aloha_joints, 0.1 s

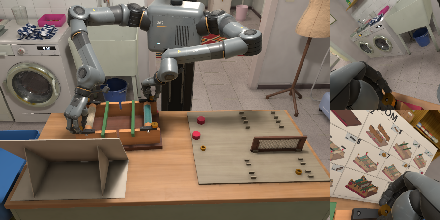R joints 84 68 -104 97 50 -46 86, 695 -276 123, 5 -2 -100, 97 -24 5, 18, tips 14 28 123, 25 60 123, 6 66 125, -14 43 57. L joints 81 52 -82 117 117 -49 -50, 406 -45 127, -2 -4 -100, 47 88 -5, 19, tips 16 -29 123, 25 -66 124, 6 -63 124, -14 -43 56. Torso joints 705. Base. Camera 1439 229 839, -79 -16 -60, -21 98 1
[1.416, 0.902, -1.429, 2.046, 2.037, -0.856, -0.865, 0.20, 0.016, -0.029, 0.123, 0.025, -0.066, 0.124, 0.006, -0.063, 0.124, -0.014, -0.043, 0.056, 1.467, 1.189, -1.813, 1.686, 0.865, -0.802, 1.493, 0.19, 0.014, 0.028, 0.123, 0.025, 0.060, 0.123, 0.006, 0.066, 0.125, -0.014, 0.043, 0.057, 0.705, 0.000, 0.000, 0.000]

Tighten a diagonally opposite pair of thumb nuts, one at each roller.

[1.416, 0.901, -1.430, 2.047, 2.037, -0.856, -0.865, 0.04, 0.019, -0.043, 0.119, 0.024, -0.056, 0.122, 0.006, -0.059, 0.123, -0.013, -0.043, 0.056, 1.466, 1.188, -1.813, 1.686, 0.865, -0.808, 1.502, 0.04, 0.025, 0.052, 0.116, 0.025, 0.055, 0.122, 0.006, 0.052, 0.119, -0.013, 0.042, 0.057, 0.705, 0.000, 0.000, 0.000]
